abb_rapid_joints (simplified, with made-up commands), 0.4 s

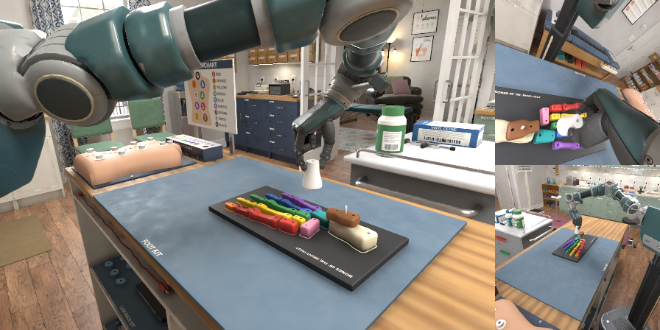R joints 29 107 -49 85 139 -92 -123, 286 -515 163, 1 0 -100, -17 99 0, 13, tips 15 27 124, 15 65 125, 7 45 62, -10 42 56, -22 42 51. Torso joints 722. Base. Camera -339 -373 362, 95 0 -30, -2 -100 -4
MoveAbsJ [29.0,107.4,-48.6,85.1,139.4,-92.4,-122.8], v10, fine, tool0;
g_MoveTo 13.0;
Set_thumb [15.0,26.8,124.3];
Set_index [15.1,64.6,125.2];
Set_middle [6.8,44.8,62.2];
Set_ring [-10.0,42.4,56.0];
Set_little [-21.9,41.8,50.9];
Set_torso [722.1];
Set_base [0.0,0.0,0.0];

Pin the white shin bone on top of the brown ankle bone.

MoveAbsJ [31.8,113.2,-61.0,80.1,142.4,-94.5,-136.5], v300, fine, tool0;
g_MoveTo 0.0;
Set_thumb [16.3,39.0,121.3];
Set_index [16.6,52.2,122.2];
Set_middle [6.9,44.9,62.2];
Set_ring [-10.4,41.9,56.4];
Set_little [-21.6,41.9,51.1];
